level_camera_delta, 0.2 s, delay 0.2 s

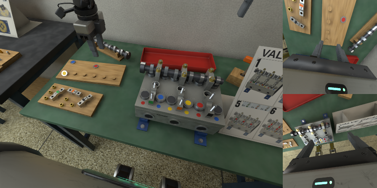R 279 112 296, 0 100 0, 97 0 -25, 110. L -171 301 445, 0 100 0, 25 0 97, 42. Base. Head 14 53. Camera 462, 0 80 60, 100 0 0

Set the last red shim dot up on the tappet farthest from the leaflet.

R500500500 L446550556501500500500 B500500500
